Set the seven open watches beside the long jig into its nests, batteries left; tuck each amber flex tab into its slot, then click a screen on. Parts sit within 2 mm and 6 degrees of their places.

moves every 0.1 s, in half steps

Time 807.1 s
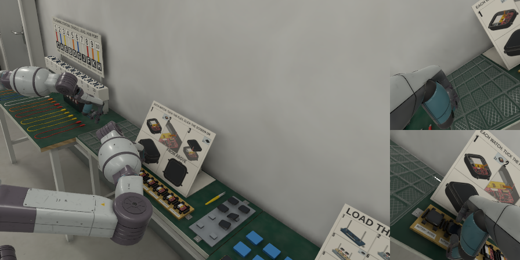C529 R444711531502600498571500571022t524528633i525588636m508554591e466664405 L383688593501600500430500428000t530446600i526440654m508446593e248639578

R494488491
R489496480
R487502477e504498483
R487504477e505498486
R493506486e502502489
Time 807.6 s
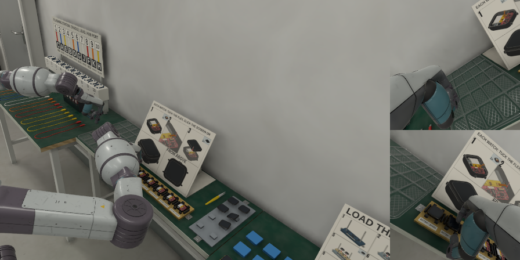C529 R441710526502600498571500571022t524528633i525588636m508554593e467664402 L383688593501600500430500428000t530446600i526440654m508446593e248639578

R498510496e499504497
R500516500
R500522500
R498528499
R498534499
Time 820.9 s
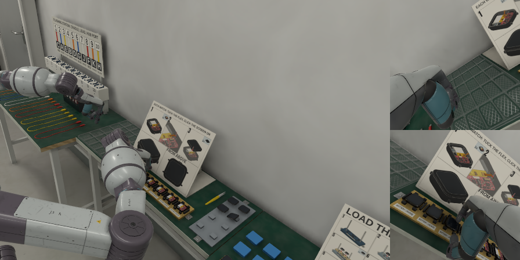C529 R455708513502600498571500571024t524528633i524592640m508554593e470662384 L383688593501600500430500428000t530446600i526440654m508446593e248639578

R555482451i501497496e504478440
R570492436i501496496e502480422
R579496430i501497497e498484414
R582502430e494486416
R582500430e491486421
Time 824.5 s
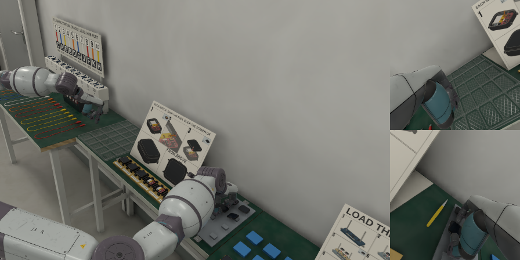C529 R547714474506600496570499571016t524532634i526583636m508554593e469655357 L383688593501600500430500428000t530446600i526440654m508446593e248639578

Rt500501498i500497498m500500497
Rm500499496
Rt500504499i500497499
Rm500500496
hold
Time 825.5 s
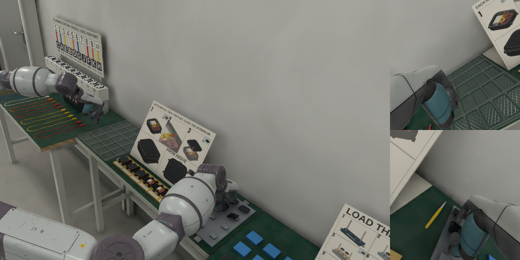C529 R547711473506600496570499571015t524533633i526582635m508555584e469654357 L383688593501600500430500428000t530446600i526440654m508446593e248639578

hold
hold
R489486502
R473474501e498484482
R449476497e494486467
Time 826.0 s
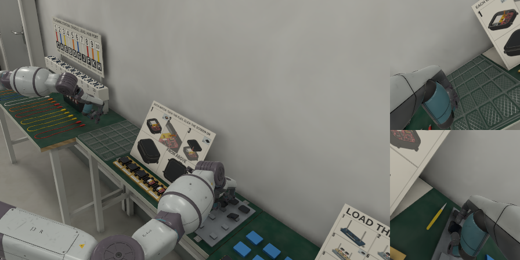C529 R544707474506600496570499571014t524534633i526581635m508555584e469652355 L383688593501600500430500428000t530446600i526440654m508446593e248639578

R425488493e491494460
R408498493e489500456
R401500496e488500458
R397502502e490502469
R397500509e494502481
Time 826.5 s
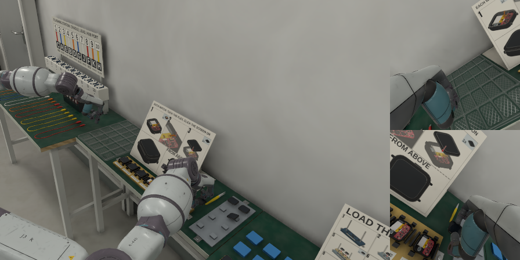C529 R520706472507600496570498571014t524534633i526581635m508555584e466652344 L383688593501600500430500428000t530446600i526440654m508446593e248639578

R399500521e498504496
R402500530499500504500e502506511
R406500545e508508527
R413502557501500503500e512512547
R421500567501500503500e514514561
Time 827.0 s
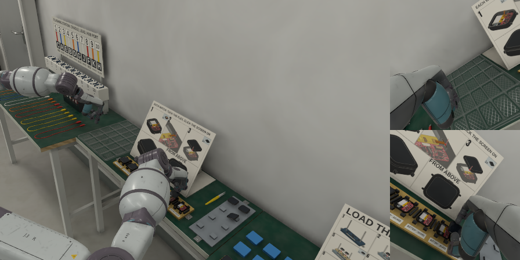C529 R494706482505600497570498571014t524534633i526581635m508555584e467654349 L383688593501600500430500428000t530446600i526440654m508446593e248639578

R426502573499500504500e515514571
R429502575499502504500e513514577
R432500575501502503500e509514579
R438504566e506516572
R446510555501500503500e503516560
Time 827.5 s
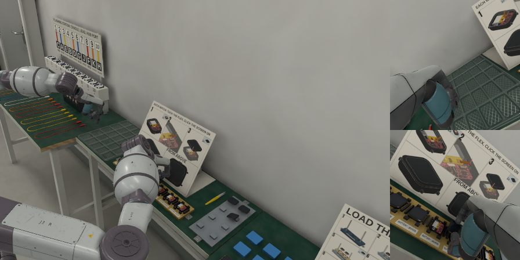C529 R476706500503600497571500570014t524534633i526581635m508555584e470658369 L383688593501600500430500428000t530446600i526440654m508446593e248639578

R458514537e501514542
R471514521
R484512509
hold
hold
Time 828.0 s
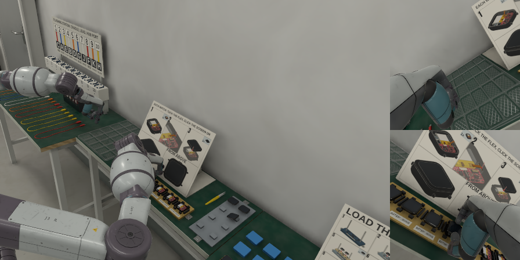C529 R468709507502600497571501570014t524534633i526581635m508555584e470661375 L383688593501600500430500428000t530446600i526440654m508446593e248639578

hold
R500506500
R500512500
R500516500
R500514500t500501500
Rt500501500i500499500
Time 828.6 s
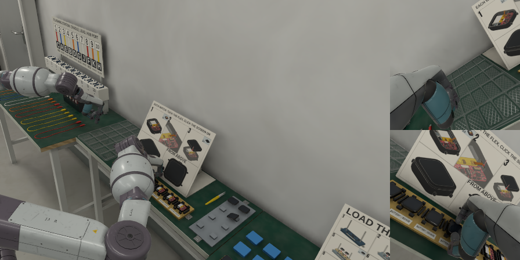C529 R468712507502600498571501570014t524534633i526581635m508555584e470662375 L383688593501600500430500428000t530446600i526440654m508446593e248639578

Rt500499500i500501500
hold
Rt500498500i500502500
Rt500498500
Rt500497500i499504500m500500501
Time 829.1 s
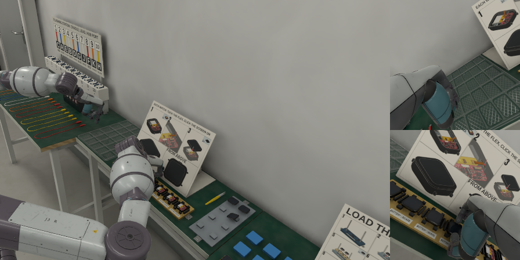C529 R468712507502600498571501570017t524532633i526583635m508555584e470662375 L383688593501600500430500428000t530446600i526440654m508446593e248639578

Ri499504500
Rt500498500m500499504
Ri500502500m500499506
Rm500500506
R500492500m500500504
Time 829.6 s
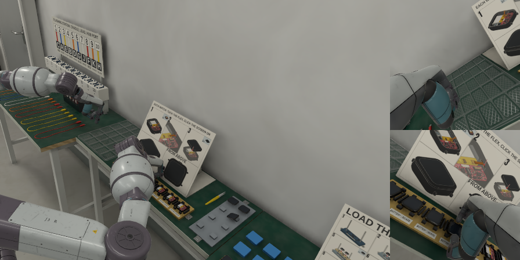C529 R468712507502600498571501570021t524529633i525587635m508554590e470662375 L383688593501600500430500428000t530446600i526440654m508446593e248639578

R498484499m500500503
R494484491
R488492482
R487500477
R489504478e499496480
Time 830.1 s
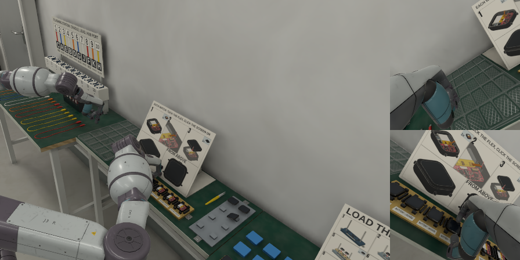C529 R466710504502600498571500570021t524529633i525588635m508554593e470662372 L383688593501600500430500428000t530446600i526440654m508446593e248639578

R492508487
R495512497
R498518499
R500522500
R500528500
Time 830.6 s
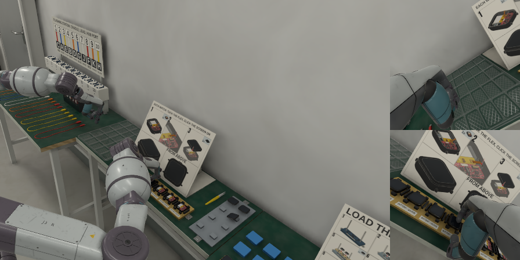C529 R465712502502600498571500570021t524529633i525587634m508554593e469662370 L383688593501600500430500428000t530446600i526440654m508446593e248639578

R498534499
R498534499i499502504
R497530498i499503505
Ri498504506
Ri498504507
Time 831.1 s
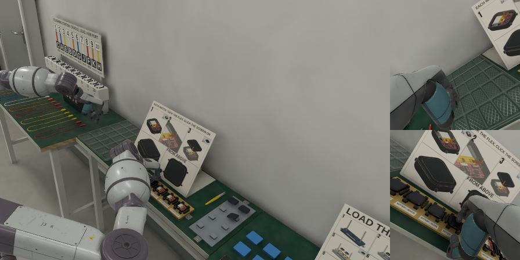C529 R465713502503600500571498570020t524529633i526585631m508554593e469663370 L383688593501600500430501428000t530446600i526440654m508446593e248639578

R497526498i498505508
R498520499
R500512500i498506508
R500504500i498507507
R502498501i498508506e504488508
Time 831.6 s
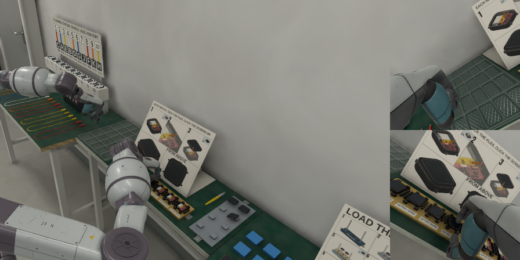C529 R465711502502600499571499570021t524529633i525586637m508554593e469663370 L383688593501600500430501428000t530446600i526440654m508446593e248639578

R506486499i498508504e505482503
R513476492e505480493
R532474474i500501498e502480472
R555480455i501496496e499480448
R571488442i501495496e495482433
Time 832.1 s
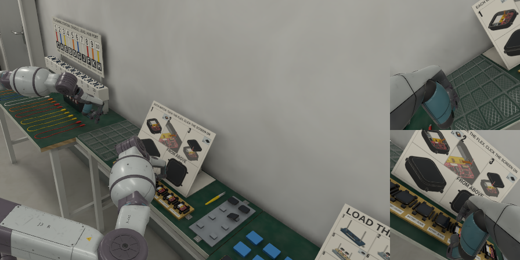C529 R472706497502600498571500570023t524529633i524591638m508554593e470658365 L383688593501600500430500428000t530446600i526440654m508446593e248639578

R579496438e491484428
R581502439498500499500e489486434
R583502443e489486444
R587500448498500496500e492484456
R589500452495500494500
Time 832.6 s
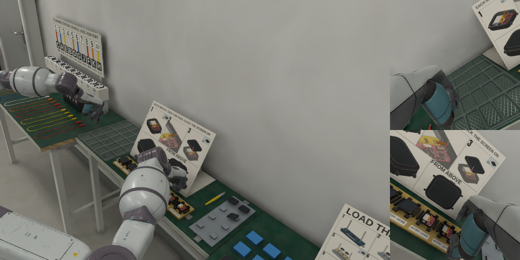C529 R497706480504600496571500571022t524529633i525588636m508554593e467654349 L383688593501600500430500428000t530446600i526440654m508446593e248639578

R590502457491500492500
R594500462491500489500
R596500469491500489500
R596500473489498488500e505486511
R595500478487498487500e508484517
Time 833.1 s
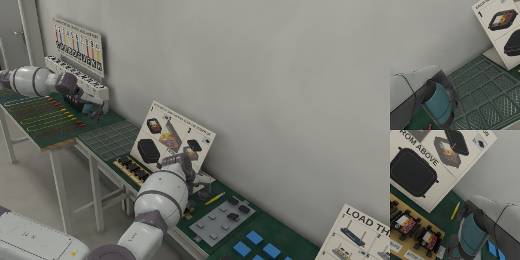C529 R523706470513598486570501571022t524529633i525588636m508554593e467651347 L383688593501600500430501428000t530446600i526440654m508446593e248639578

R595500478487500487500e506492519
R595502478487500487500e507496522
R593500477489498485500e507494522
R582504479490498486500e507494522
R571510481491498489500
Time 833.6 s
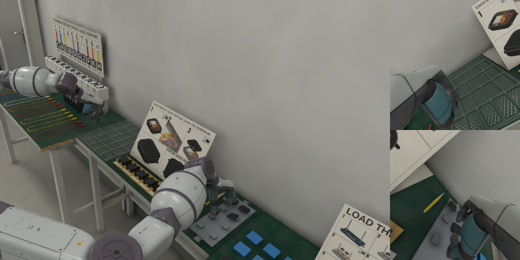C529 R548706464524594476570501572022t524529633i525588636m508554593e469649353 L383688593501600500430500428000t530446600i526440654m508446593e248639578

R553514486494500491500
R534516489497500493500
R515510496498500496500
R504504498
hold
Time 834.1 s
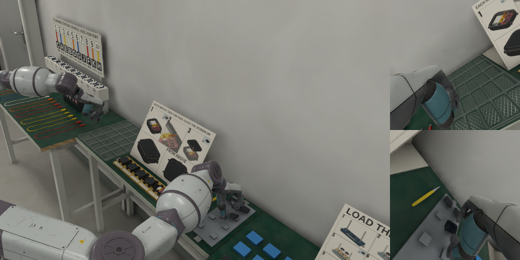C529 R554709462527593473570501572022t524529633i525588636m508554593e470650355 L383688593501600500430500428000t530446600i526440654m508446593e248639578

hold
R504516508499500497500
R510530514497498493500
R508530510499498494500
R502518504
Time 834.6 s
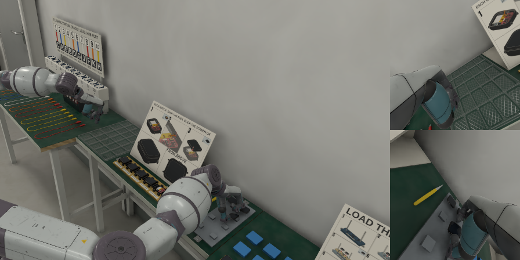C529 R556714464530592473569499572022t524529633i525588636m508554593e470652357 L383688593501600500430500428000t530446600i526440654m508446593e248639578

R500506500
hold
hold
Rt500502500i500496499
Rt500505500i501494499
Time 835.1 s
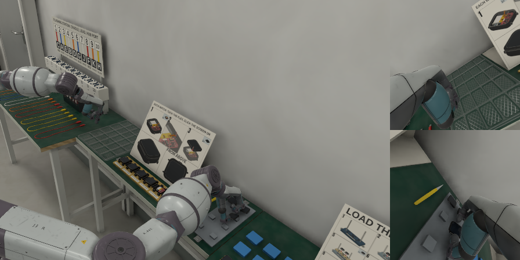C529 R556714464530591473569499572021t524529633i525587636m508554593e470653357 L383688593501600500430500428000t530446600i526440654m508446593e248639578

Rt500503500
Rt500503500i501495500
Rt500498500i500499500
Rt500499499i500499499m500500499
R500502500t500501499i500498499m500500497
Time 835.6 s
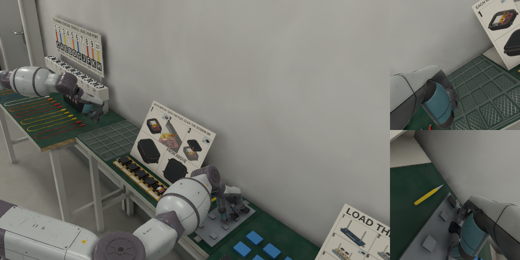C529 R556714464530591473569499572016t524531633i526582635m508554592e470653357 L383688593501600500430500428000t530446600i526440654m508446593e248639578

Rt500503499i500497499m500499496
Ri500496499m500500496
Rm500500496
R500498500m500500496
R500492500m500500497
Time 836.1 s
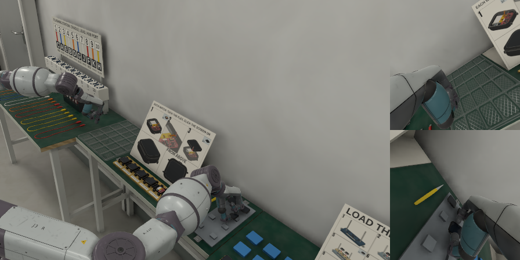C529 R556714464530592473569499572015t524533633i526582635m508554586e470653357 L383688593501600500430500428000t530446600i526440654m508446593e248639578

R500484500m500501498
R500476500
R500478500
hold
hold
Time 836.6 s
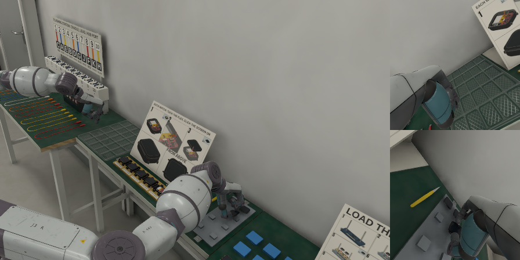C529 R556710464530591473569499572015t524533633i526582635m508555585e470651357 L383688593501600500430500428000t530446600i526440654m508446593e248639578

hold
R486488503
R469476506e501484491
R444476511502502501500
R421488514502502504500
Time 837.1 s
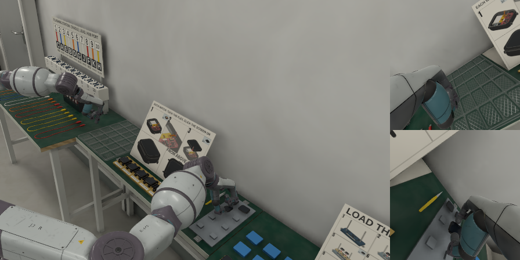C529 R546706465530592474569498572015t524533633i526582635m508555585e470649355 L383688593501600500430500428000t530446600i526440654m508446593e248639578

R404498517502500504500
R397500519504500505500
R393502519503500507500e496502485
R394500520503500507500e498498492
R397498524503500507500e500502500
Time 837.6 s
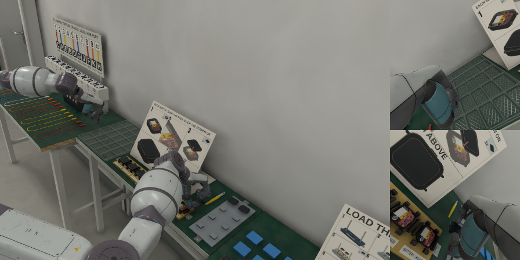C529 R518706471526594477569498572015t524533633i526582635m508555585e468650350 L383688593501600500430500428000t530446600i526440654m508446593e248639578

R396500528504502508500e500510507
R399500538508502513500e502510516
R405500547511502515500e504510522
R415500558514502519500e506514533
R425502567517502521500e506520538
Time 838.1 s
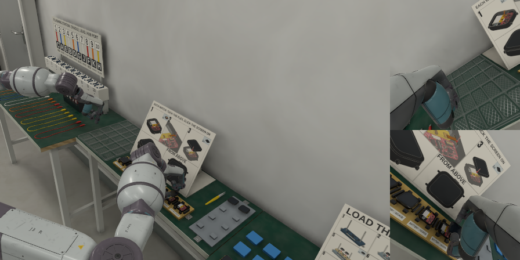C529 R493706483514598487571499571015t524533633i526582635m508555585e469653354 L383688593501600500430500428000t530446600i526440654m508446593e248639578

R437504568517500521500e503522538
R445508559516500518500e500522532
R457512541511502512500
R468518522507502507500
R484512509
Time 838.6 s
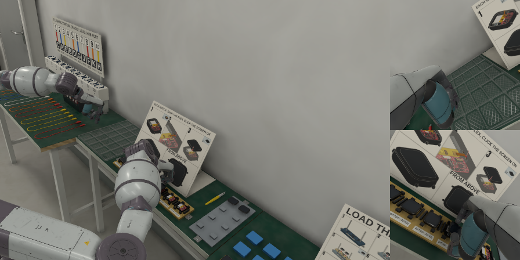C529 R480709495502600497571501570015t524533633i526582635m508555585e469659362 L383688593501600500430500428000t530446600i526440654m508446593e248639578

hold
R500500500
hold
R500502500
R500508500
R500514500
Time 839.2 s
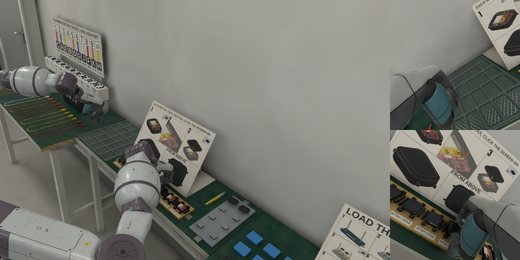C529 R480710495502600497571500570015t524533633i526582635m508555585e469660362 L383688593501600500430500428000t530446600i526440654m508446593e248639578

R500514500
R500512500i500497499
Rt500501500i500499500
Rt500499500i500501500
hold
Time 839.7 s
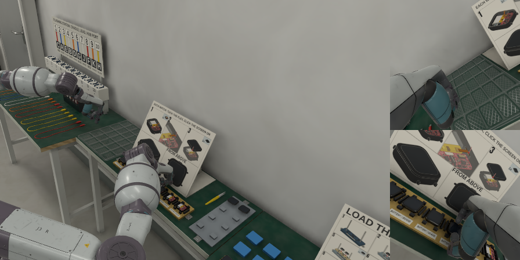C529 R480712495502600498571500570016t524532633i526582635m508555585e468661362 L383688593501600500430500428000t530446600i526440654m508446593e248639578

Rt500498500i500501500
Rt500497500i500503500m500500501
Rt500497500i499505500m500500505
Rm500500506
Rm500500506
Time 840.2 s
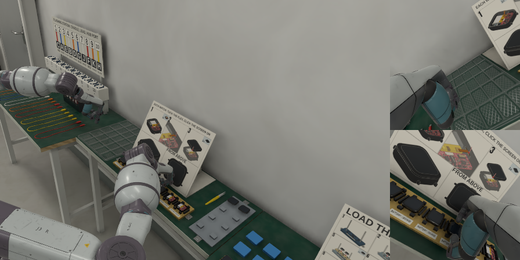C529 R480712495502600498571500570022t524529633i525587635m508555590e468661362 L383688593501600500430500428000t530446600i526440654m508446593e248639578

hold
Rm500500502
R500492500
R499484497m500500501
R495486489
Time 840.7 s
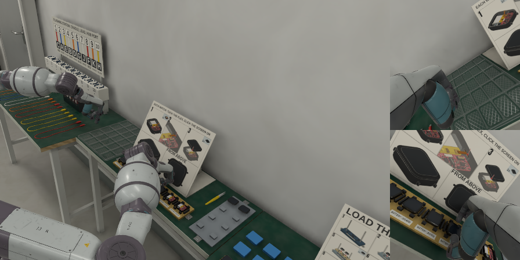C529 R480710495502600498571500570022t524529633i525588635m508555593e469660362 L383688593501600500430500428000t530446600i526440654m508446593e248639578

R489494480
R487500477
R489504478e499494477
R492508487
R498510496
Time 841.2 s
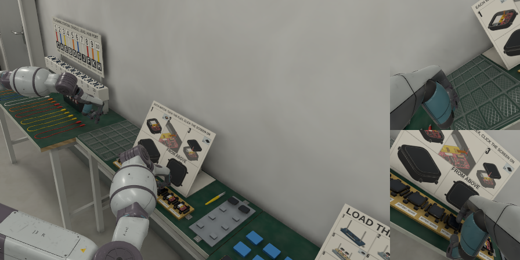C529 R477711490502600498571500570022t524529633i525588635m508555593e468660357 L383688593501600500430500428000t530446600i526440654m508446593e248639578

R500516500
R500522500
R498530499
R498536499
R497534498i499502504
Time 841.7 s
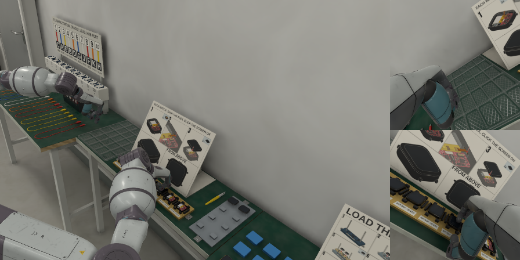C529 R478713490503600500572498570021t524529633i526586631m508555593e468661356 L383688593501600500430501428000t530446600i526440654m508446593e248639578

hold
Ri499503506
R497530498495498504500i499504507
hold
Ri498505508
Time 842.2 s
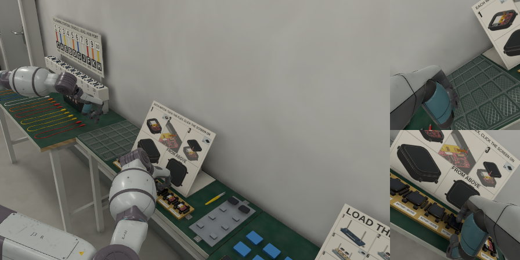C529 R478713490503600500571497570021t524529633i526585632m508555593e467661356 L383688593501600500430501428000t530446600i526440654m508446593e248639578

R495528497i498506508
R498520499i498506508
R500512500i498507508
R502506501
R503498499i498508505
